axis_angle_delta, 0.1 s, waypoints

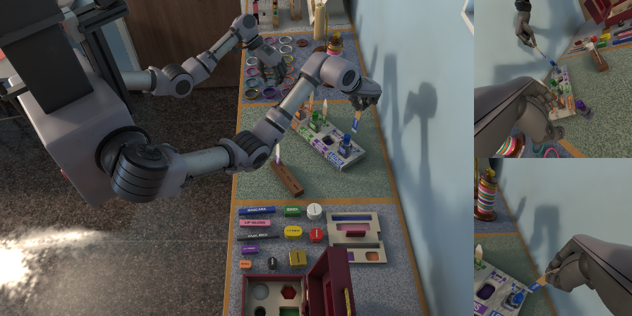R 723 -239 245, 5 -3 -100, 99 -9 5, 0, tips 15 40 124, 21 51 126, 5 52 125, -12 43 56, -28 40 50. L 667 124 163, 2 -8 -100, -25 96 -9, 38, tips 15 -20 125, 23 -73 126, 5 -73 125, -13 -73 122, -34 -74 110. Base. Camera -32 -766 1083, 31 56 -77, 80 -59 -11

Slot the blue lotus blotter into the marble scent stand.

right position: 2.7 0.7 -8.5; rotation: 0.41 0.69 0.59 0.4; thumb: 0.2 1.4 -0.5; index: -0.1 -0.9 -0.4; middle: 0.0 -0.5 -0.3; ring: 0.0 -0.1 0.0; little: 0.0 -0.1 0.1
left position: 0.0 0.0 0.0; rotation: -0.51 -0.14 0.85 0.8; gripper: 3.9; thumb: 0.0 0.0 0.0; index: 0.0 0.0 0.0; middle: 0.0 -0.1 0.0; little: 0.0 0.0 0.0
base: 0.0 0.0 0.0
